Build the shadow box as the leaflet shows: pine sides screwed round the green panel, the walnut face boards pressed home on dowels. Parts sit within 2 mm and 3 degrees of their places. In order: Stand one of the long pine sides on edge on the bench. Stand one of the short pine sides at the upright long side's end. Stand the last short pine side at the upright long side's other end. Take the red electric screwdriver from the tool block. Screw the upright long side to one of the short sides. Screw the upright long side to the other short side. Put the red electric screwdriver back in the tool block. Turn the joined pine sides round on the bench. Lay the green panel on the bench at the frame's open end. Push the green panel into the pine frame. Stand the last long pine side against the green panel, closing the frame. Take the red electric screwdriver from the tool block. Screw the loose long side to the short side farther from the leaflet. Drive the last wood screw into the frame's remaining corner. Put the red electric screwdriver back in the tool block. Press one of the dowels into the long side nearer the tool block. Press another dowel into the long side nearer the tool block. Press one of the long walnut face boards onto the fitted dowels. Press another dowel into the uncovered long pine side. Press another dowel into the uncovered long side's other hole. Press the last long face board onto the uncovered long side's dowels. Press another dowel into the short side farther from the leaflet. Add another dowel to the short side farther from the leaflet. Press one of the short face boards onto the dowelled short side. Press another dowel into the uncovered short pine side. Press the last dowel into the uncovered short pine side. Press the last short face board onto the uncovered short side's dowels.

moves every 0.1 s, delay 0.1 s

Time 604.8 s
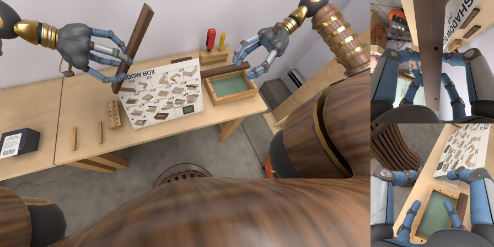C565 R563612370432565465493541591097t500441679i559500679m500558679r442500679e653594303 L448592356574562526434560546064t500540678i545498678m503458678r460502678e334589263

R477480490489507515500 L550497494507503484500e518543511
R477479490490506515500 L550499495507503484500e521546511
R477479490490506514500 L550500495507502484500e525549510
R476480490489507514500 L549502495507502483500e529552508
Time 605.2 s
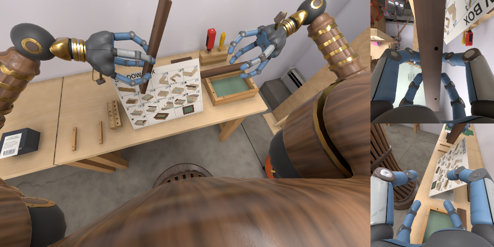C565 R552602367417542464491554584097t500441679i559500679m500558679r442500679e651603300 L471591354587541528451568554064t500540678i545498678m503458678r460502678e342607268

R476480490489507515500 L549503496508503483500e534554507
R476480489489507515500 L547506496508503483500e539556503
R475480489489507514500 L544508497507502483500e542554499
R470481488490507514500 L536508498506502486500
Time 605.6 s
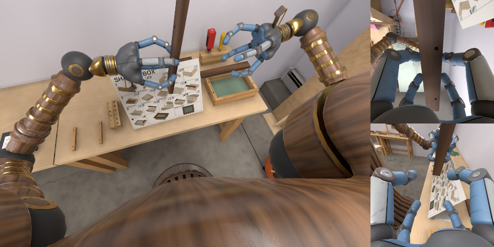C565 R543593363408521468488564576097t500441679i559500679m500558679r442500679e649611296 L490592352595518527469571563064t500540678i545498678m503458678r460502678e354624270

R466482487491506513500 L527506498505501489500
R465488487494504508500e480532497 L514504498503500494500
R469495489498502504500e480527503 L503501498501500498500
R481498494 L499500499
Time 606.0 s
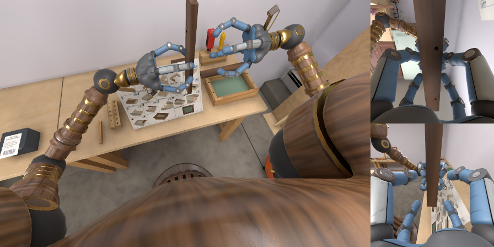C565 R529585359403501474483571568097t500441679i559500679m500558679r442500679e642624292 L501594352597501526481570568064t500540678i545498678m503458678r460502678e367640269

hold
R500499498
hold
hold
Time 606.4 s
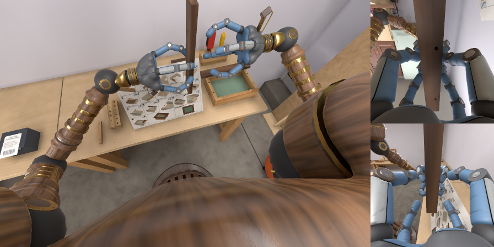C565 R524585358403500475482571568097t500441679i559500679m500558679r442500679e639627293 L502594352597500526481571568064t500540678i545498678m503458678r460502678e367640269

hold
R497500498
L498499498
R498499498
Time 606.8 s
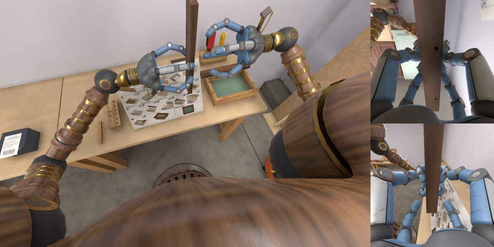C565 R524585358403500475482571568097t500441679i559500679m500558679r442500679e639627293 L502594352597500526481571568064t500540678i545498678m503458678r460502678e367640269

hold
hold
hold
R491500496499500500500
R482500494499501500500
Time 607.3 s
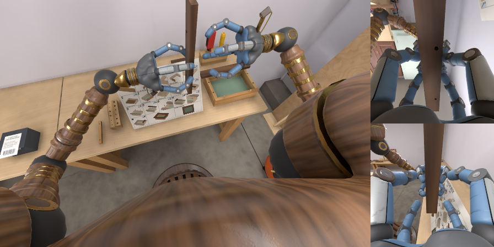C565 R524585358403500475482571568097t500441679i559500679m500558679r442500679e639627293 L501594352597500526481571568064t500540678i545498678m503458678r460502678e367640268

R475500492499501500500
R473499491
R475499492
R478499493e497500508
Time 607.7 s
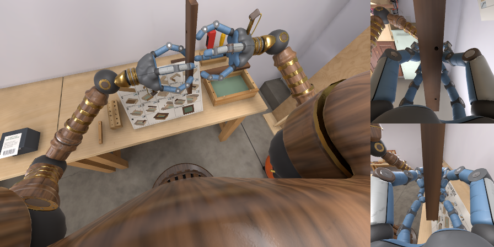C565 R513585355403499475482572567097t500441679i559500679m500558679r442500679e636629296 L501594352597500526481571568064t500540678i545498678m503458678r460502678e367640268

R482500494
R487499494
R493499496 Lt501487494m487516493
R497499498
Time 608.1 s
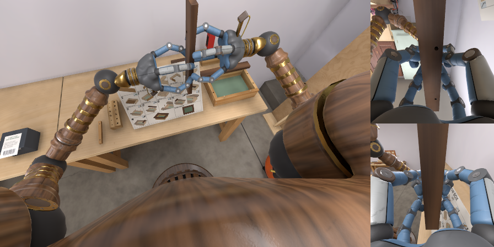C565 R506585353403499475482572567097t500441679i559500679m500558679r442500679e636629298 L501594352597500526481571568064t500540678i545498678m503458678r460502678e367640268

hold
hold
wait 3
R500499499
hold
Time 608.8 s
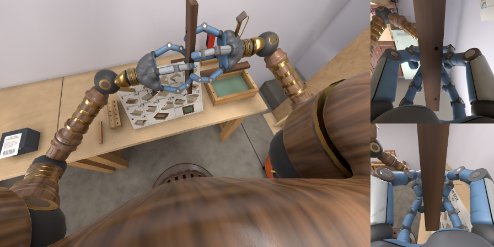C565 R506585353403499475482572567097t500441679i559500679m500558679r442500679e636629298 L501594352597500526481571568063t500540678i545498678m503458678r460502678e367640268

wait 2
Rt500506500i495500500m500495500r505500500
hold
Rt500506500i495500500m500495500r505500500
Rt500506500i495500500m500495500r505500500
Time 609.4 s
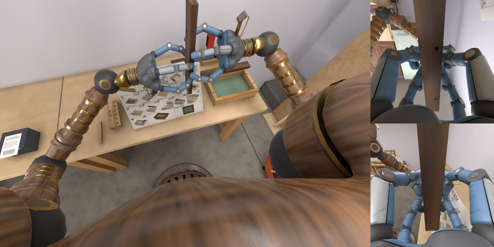C565 R506585353403499475482572567088t500447679i555500679m500554679r446500679e636629298 L501594352597500526481571568063t500540678i545498678m503458678r460502678e367640268

Rt500506500i495500500m500495500r505500500
Rt500506500i495500500m500495500r505500500
Rt500506500i495500500m500495500r505500500
Rt500506500i495500500m500495500r505500500
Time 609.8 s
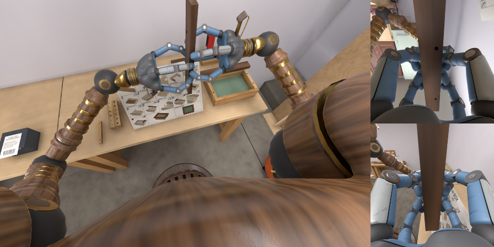C565 R506585353403499475482572567075t500454679i549500679m500549679r452500679e636629298 L501594352597500526481571568063t500540678i545498678m503458678r460502678e367640268

Rt500500499i495500500m500495500r505500500
Rt500499499i500499500m500501500r505500500
Rt500507498i494499498m500493498r506500498
Rt500513496i487499495m500486495r513500495
Rt500516495i480499493m499480493r519501493
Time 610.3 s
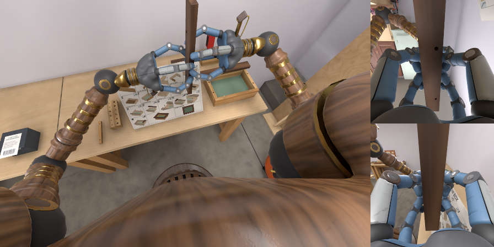C565 R506585353403499475482572567071t500456679i547501679m500547679r456500679e636629298 L501594352597500526481571568063t500540678i545498678m503458678r460502678e367640268

Rr516502494
Ri482496494m496483494r514504495
Ri483494494
Rr513505495
hold
Ri484493494m495484494r513506495
Lt501493498i491504498m496508498r507496498
Ri484492494m494484494 Lt500499500i499500500m500501500r501500500
Lt500501500i501500500m500499500r499500500
Ri483491494r513507495 Lt500501500i501501500m499498500r498499500
Lt500502500i502501500m499498500r497498500
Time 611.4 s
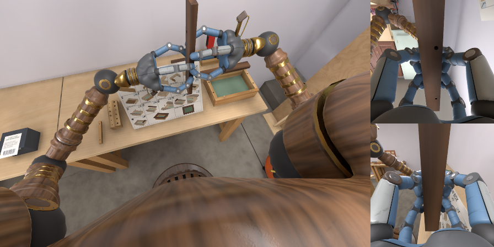C565 R506585353403499475482572567064t500459678i543503678m502543678r460498678e636629298 L501594352597500526481571568067t500542678i546497678m504457678r459504678e367640268

Ri484490494m493484494r513508495 Li502501500m499497500r497498500
Lt500508500i507502500m498492500r490497500
Ri484488494r513509495 Lt500510500i507502500m498493500r488497500
Lt500507500i504501500m498495500r492498500
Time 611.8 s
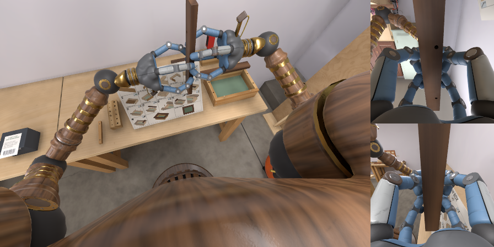C565 R506585353403499475482572567064t500459678i543503678m502543678r459498678e636629298 L501594352597500526481571568074t500546678i550498679m502453678r454502678e367640268

Lt500502500i500501500r498499500
L496499498
Ri484487494m492484494r513509495 L491499496
L482499494
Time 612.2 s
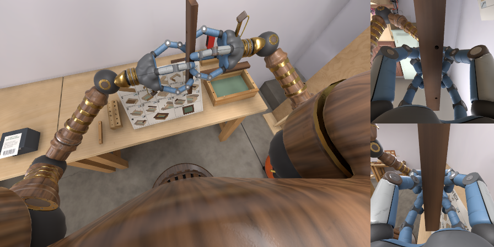C565 R506585353403499475482572567064t500459678i543503678m502543678r459498678e636629298 L500594352597500526481571568086t500553679i553500679m501448678r447500678e367640267

L472499491e492502478
Rm491484494r513510495 L463499489e491502471
L458500488e492504468
L466499490e495503476
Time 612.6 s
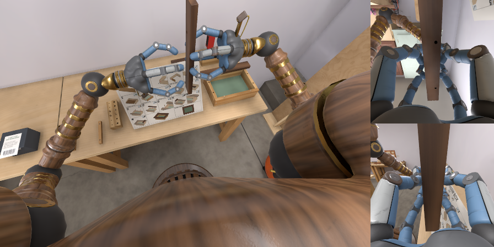C565 R506585353403499475482572567065t500459678i543502678m502543678r459498678e636629298 L487594348596500526481571568086t500553679i553500679m501448678r448500678e363642254

L484499494
Rt501513495m490484494r513511495
hold
hold
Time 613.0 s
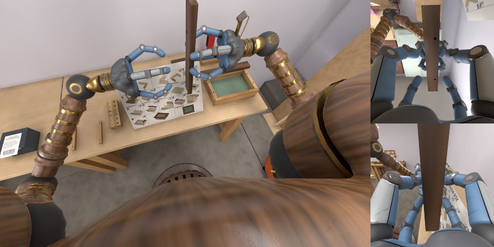C565 R506585353403499475482572567065t500459678i543502678m502543678r459499678e636629299 L481594347597500526481571568086t500553679i553500679m501448678r448500678e363642251

hold
R507504500501500496500 L486499495
R515510503502500491500t501513495m489484494r514512494 L471499492499500501500e494498482
R522514505504500486500 L459500490498499504500e485489477
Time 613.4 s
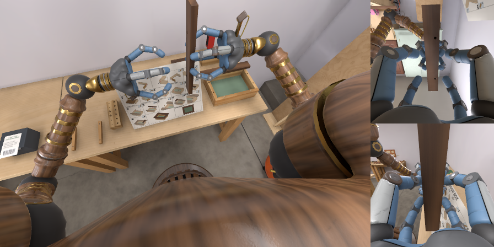C565 R508587354403504476486572568065t500459678i543502678m502543678r459499678e639626298 L477594346597500526481571568086t500553679i553500679m501448678r448500678e362642247

R525517506505499484500 L452502490496498507500e477480476
R526518507505499483500 L448502492493497510500e470471478
R527518508505500482500t501513495m488484493 L447503494492496513500e466462481
R527518507505500482500 L447504495491495514500e466456482
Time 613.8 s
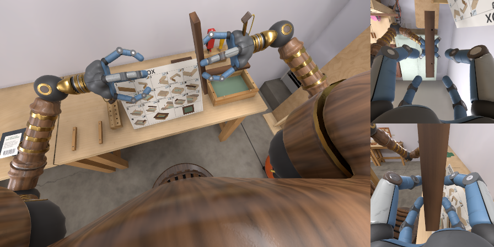C565 R520596357407528476502569573065t500459678i543502678m502543678r459499678e648610299 L456595343594514530470573561086t500553679i553500679m501448678r448500678e350631236

R527519507504499482500 L447503495491495515500e468454483
R527519507505499482500 L448503495491495515500e471453486
R527519507505499482500 L448504496490495515500e474453487
R527519507505499482500 L448504496490495515500e478454488
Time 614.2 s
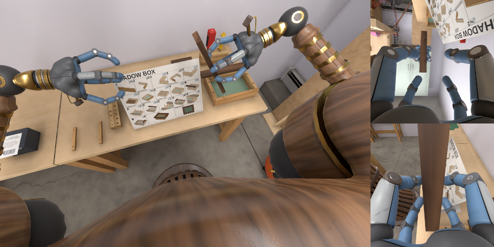C565 R532606361418553478519560578065t500459678i543503678m502543678r459499678e654596299 L433598341586538533449572548086t500553679i553500679m501448678r448500678e337611228

R527518507505499482500 L448503496491495515500e481454490
R527518507505500482500 L449503496491496515500e483455492
R526519507505500482500 L449503496491495515500e486455493
R526519507505499482500 L449503496490495515500e488456495
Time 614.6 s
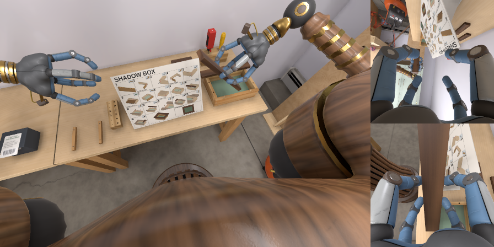C565 R545615365436575482533548582065t500459678i543503678m502543678r459499678e658582300 L409600340573561532431564534086t500553679i553500679m501448678r448500678e330592223

R527519506505499482500 L449504496490495515500e490458498
R527519507505500483500 L449505496491495515500e492458498
R526519507505500483500 L449504496491495515500e494460501
R526519506505499482500 L449504496490494515500e495460502
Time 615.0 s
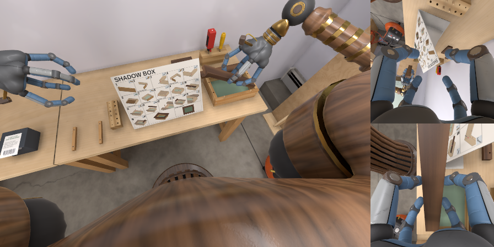C565 R558625368458590488543532585065t500459678i543503678m502543678r459499678e659571302 L386603339555579528417551520086t500553679i553500679m501448678r448500678e327575221

R526519506505499482500 L449505497490494515500e496462504
R526520507505500482500e497477510 L450505497491495515500e497464507
R526521507505500483500 L450504497491495516500e499465511
R522527506504499485500t501513495 L450504497490495516500e500467512
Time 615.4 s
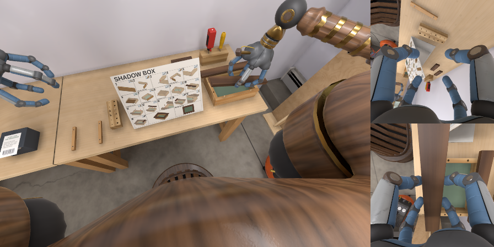C565 R570635372483598494548514587065t500459678i543503678m502543678r459499678e658562305 L363606337535592519406534506086t500553679i553500679m501448678r448500678e326559222

R518534504504500488500t501513495m488484494e495502511 L450505497490495516500e500473513
R511536502503500493500t501513495e496509507 L449505497491495516500e501473515
R504535500501500497500t501513495e498514506 L451504497491495515500e501475516
R501531498t501513495 L459505497492495513500e502481516
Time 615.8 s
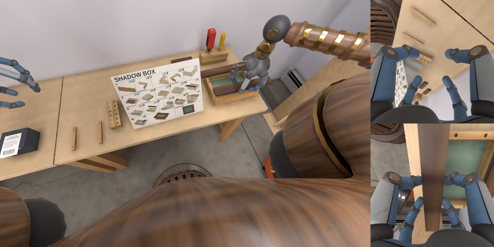C565 R577648374498600498549503587065t500459678i543503678m502543678r459499678e657564307 L342608336515598509401515497086t500553679i553500679m501448678r448500678e326551226

R500521499t501513495 L468503498494497510500e502485514
R500510499t501513495 L483501498497499506500e501492509
R500502498t501513495 L495501499499499503500e500498505
R500499498t501513495 L500500499
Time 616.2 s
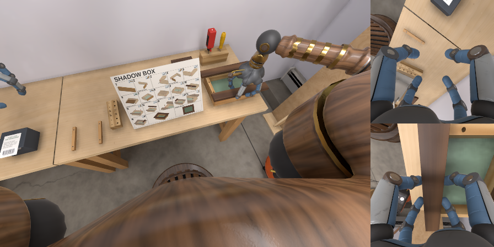C565 R577658374498600498549503587065t500459678i543503678m502543678r459499678e657569308 L328609335501600500400501491086t500553679i553500679m501448678r448500678e327544230

Rt501513495
Rt501513495
Rt501513495
Rt501513495 L502500500
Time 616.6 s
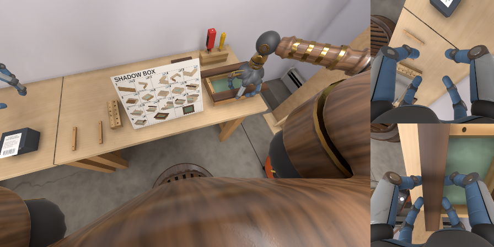C565 R577658374498600498549503587065t500459678i543503678m502543678r459499678e656569308 L328610335500600500400500490086t500553679i553500679m501448678r448500678e327544231

R501498500t501513495 L503500500
Rt501513495
R501499499t501513495
Rt501513495
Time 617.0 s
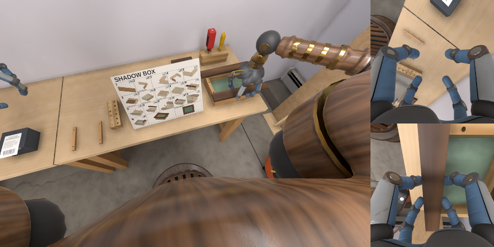C565 R578658374498600498549503587065t500459678i543503678m502543678r459499678e657569308 L328610335500600500400500490086t500553679i553500679m501448678r448500678e327544231

Rt501513495
Rt501513495
R500502499501500499500t501513495
R500504499t501513495
R500505499500499499500t501513495
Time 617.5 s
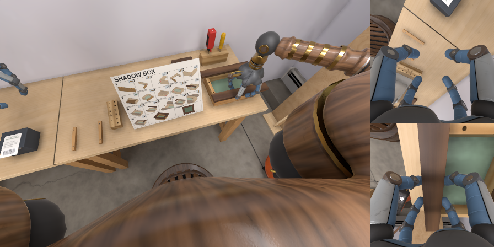C565 R577660374499600499549502587065t500459678i543502678m502543678r459499678e656570308 L328610335500600500400500490086t500553679i553500679m501448678r448500678e327544231

R501504499t501513495
R500502499500500499500t501513495
R500499499t501513495
Rt501513495
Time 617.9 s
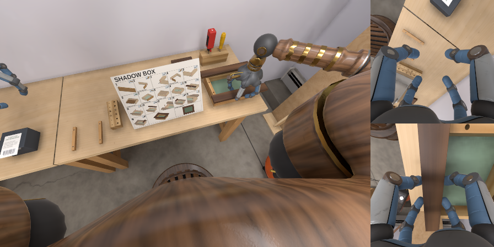C565 R578661374501600498549501587065t500459678i543502678m502543678r459499678e656570309 L328610335500600500400500490086t500553679i553500679m501448678r448500678e327544231

Rt501513495
Rt501513495
R500500499t501513495
R500502499500500501500t501513495
R500503499t501513495
R501503499t501513495
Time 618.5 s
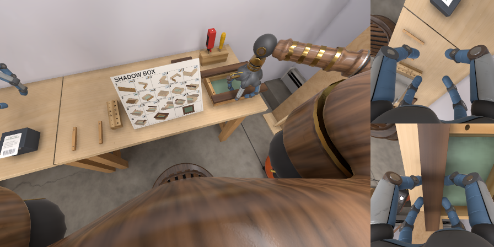C565 R577662374500600498549502587065t500459678i543503678m502543678r459499678e656571309 L328610335500600500400500490086t500553679i553500679m501448678r448500678e327544231

R500503499t501513495
R500502499t501513495
R500502499t501513495
R500503499t501513495
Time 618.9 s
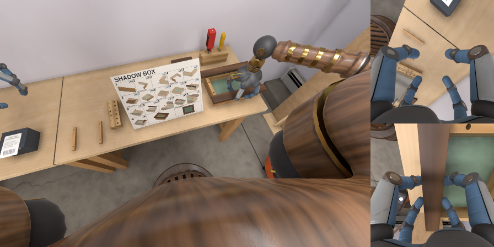C565 R577663374500600499549501587065t500459678i543503678m502543678r459499678e656572309 L328610336500600500400500490086t500553679i553500679m501448678r448500678e327544231

Rt501513495
Rt501513495
Rt501513495
Rt501513495
Rt501509497i489496497m496489497r509504497
R500501499501501500500t500502499i497498499m498497499r502502499
R500501500t500499500i501500500m500501500r499500500
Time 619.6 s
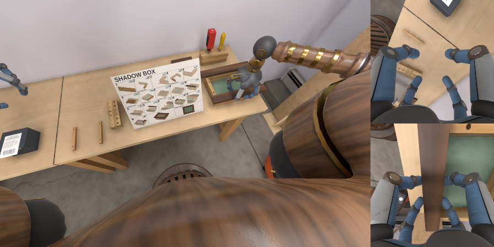C565 R577663374500600499549501587065t500459678i543503678m502543678r459498678e656572309 L328610336500600500400500490086t500553679i553500679m501448678r448500678e327544231

R500500500t500499500i501499500m499501500r499500500
R500498500t500498500i502499500m499502500r498501500
R500496500t500498500i502499500m499502500r497501500
R500493500t500492500i508498500m498508500r492502500
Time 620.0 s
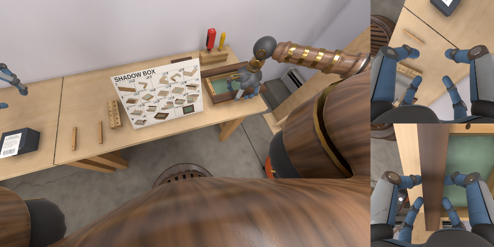C565 R577663374500600499549501587070t500456679i545503678m503545678r457498678e656572309 L328610336500600500400500490086t500553679i553500679m501448678r448500678e327544231

R500488500501500500500t500491500i508498501m498508501r490502501
R500486502t500492500i505498501m499505501
R500488508t500498500m499501501r497501501
R500491515t500501500e494494513
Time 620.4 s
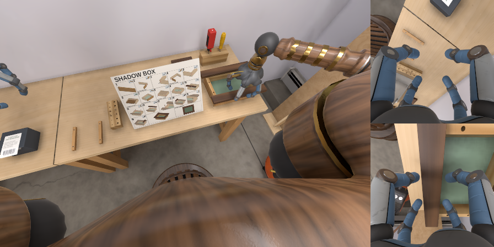C565 R577658375500600500549500587087t500446679i552501679m501553679r448500679e656570309 L328610336500600500400500490086t500553679i553500679m501448678r448500678e327544231

R497495520e491496518
R495499520e490499519
R495502515
R498503510
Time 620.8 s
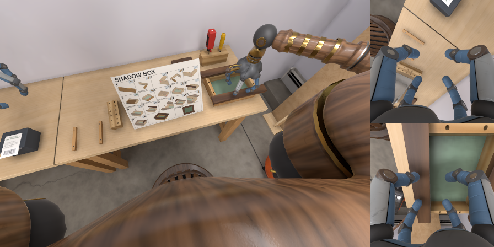C565 R576657383500600500549500587086t500447679i553501679m500552679r447500679e653569315 L328610336500600500400500490086t500553679i553500679m501448678r448500678e327544231

R500504504
R500507500
R500509500
R500512501
